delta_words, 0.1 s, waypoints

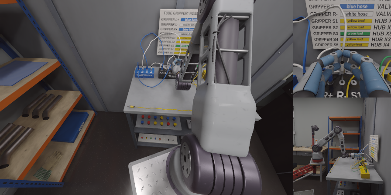R 235 372 709, 7 -4 100, 100 -2 -7, 0, tips 18 -6 146, 18 9 145, -18 11 145, -18 -11 145. Camera 500, 0 74 68, 100 0 0

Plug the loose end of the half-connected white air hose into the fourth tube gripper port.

R down 13 tipaway 0 open 1t500530481i500462473m500460473r500539474
